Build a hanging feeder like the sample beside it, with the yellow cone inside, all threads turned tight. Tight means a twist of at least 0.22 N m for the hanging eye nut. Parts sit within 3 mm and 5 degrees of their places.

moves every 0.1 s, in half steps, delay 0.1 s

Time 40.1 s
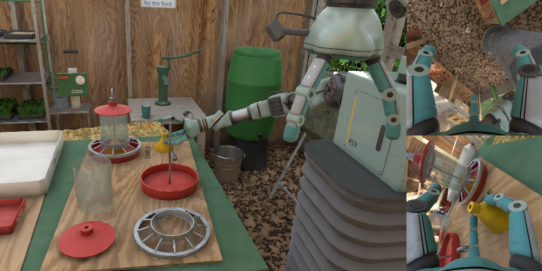C522 R462639585405525481525597505074t500431648i529516646m471516646e579596574 L542540363500600500485500599142t500582647i571459647m429459647e587511318

Rt500512499i500501501m500501500
Rt500511499i500501501
Rt500507499
hold
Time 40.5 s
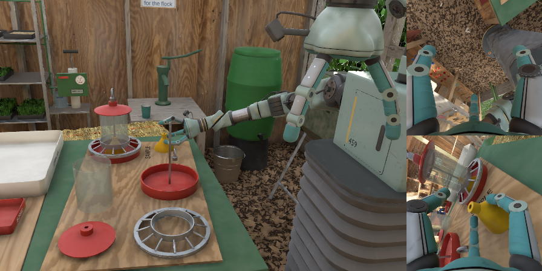C522 R462639585405525481524597505066t500445647i530517647m471517646e579596574 L542540363500600500485500599142t500582647i571459647m429459647e587511318

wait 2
Rt500509500
R503492497t500512500
R503480497t500512500
R502462495498500501500t500512500
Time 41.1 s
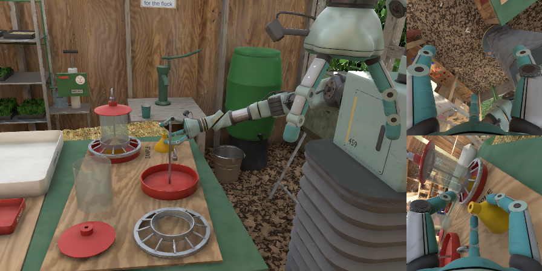C522 R462639585405525481524597505058t500457647i530517647m471517646e580596574 L542540363500600500485500599142t500582647i571459647m429459647e587511318

R503434472494502494500t500503499i495497498m504498499
R504416446487504487500t500510497i484491494m515492495
R507422423483506481500t500502500i498499500m501499500
R509440415482506479500t500510499i493496498m508496498
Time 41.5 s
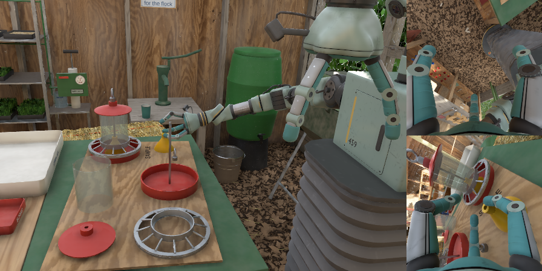C522 R462629580406528482529596500038t500466645i520512644m479512644e582586579 L542540363500600500485500599142t500582647i571459647m429459647e587511318

R510460414482506479500t500500502i509505503m491505503
R510468418483506481500t500499501m493504502
R509474429483506482500
R509478440486506484500
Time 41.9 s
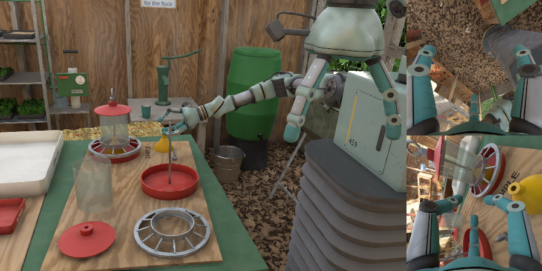C522 R462624567409536481539592490049t500467647i528516646m472516646e581575581 L542540363500600500485500599142t500582647i571459647m429459647e587511318

R510482448487506486500
R511484452489506487500
R511486452489506487500
R511488452489506487500
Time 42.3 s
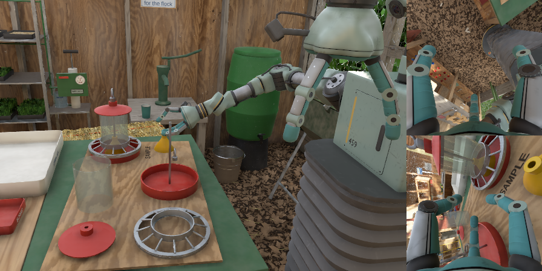C522 R463621559411541482544588482051t500466647i529517647m471517647e580569581 L542540363500600500485500599142t500582647i571459647m429459647e587511318

R509486446488508485500
R509478433481512477500
R508472419474518467500
R508468436467522459500
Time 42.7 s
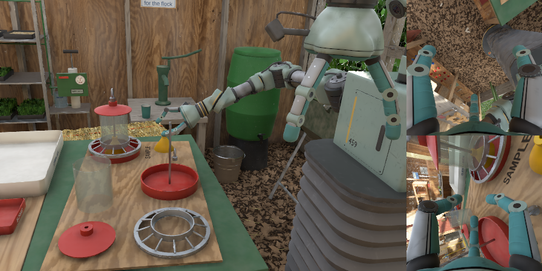C522 R463619551414549483551581472051t500466647i529517647m471517647e578567581 L542540363500600500485500599142t500582647i571459647m429459647e587511318

R506474485465526453500
R504478543464530451500
R503484594465532453500
R502488628467532454500
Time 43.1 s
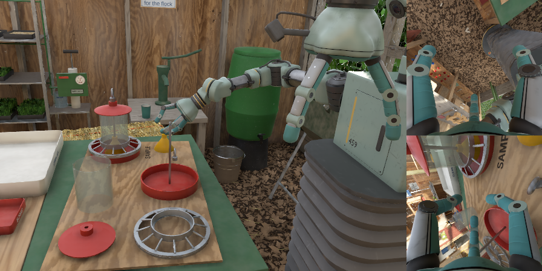C522 R464616553426565485563560450051t500466647i529517647m471517647e575566580 L542540363500600500485500599142t500582647i571459647m429459647e587511318

R500494648469532458500
R498500655471532459500
R498518634476528466500
R500540606482524472500
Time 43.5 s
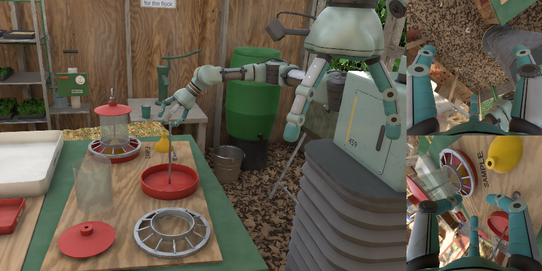C522 R464617576439578486563537432051t500466647i529517647m471517647e570566578 L542540363500600500485500599142t500582647i571459647m429459647e587511318

R502550567490516482500
R504548537
R503532516
R503516503
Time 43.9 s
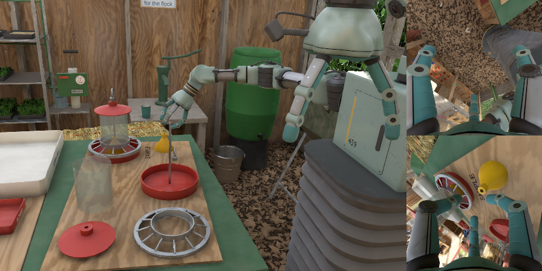C522 R464625585444582485561529426051t500466647i529517647m471517647e565568576 L542540363500600500485500599142t500582647i571459647m429459647e588511318

hold
hold
hold
hold
R502506499
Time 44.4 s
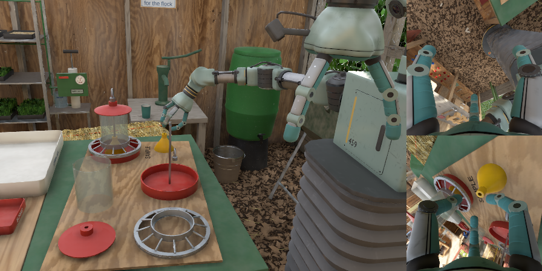C522 R464626585444582486561529426051t500466647i529517647m471517647e565569575 L542540363500600500485500599142t500582647i571459647m429459647e588511318

R502518499
R502536499
R502550499
R502556499
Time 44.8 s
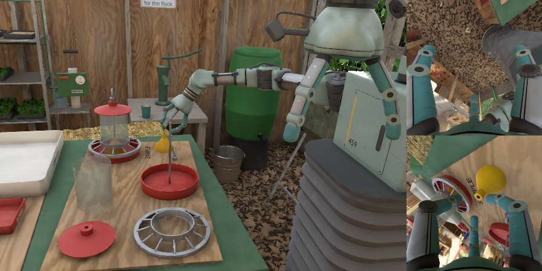C522 R464631585444582486561529426051t500466647i529517647m471517647e564571575 L542540363500600500485500599142t500582647i571459647m429459647e588511318

R502554499
R501542497
R504528499
R503514497
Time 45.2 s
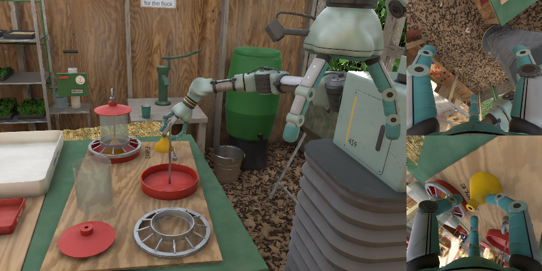C522 R464638585444582486561529426051t500466647i529517647m471517647e563574574 L542540363500600500485500599142t500582647i571459647m429459647e588511318

hold
hold
hold
hold
Rt500514500m508495501
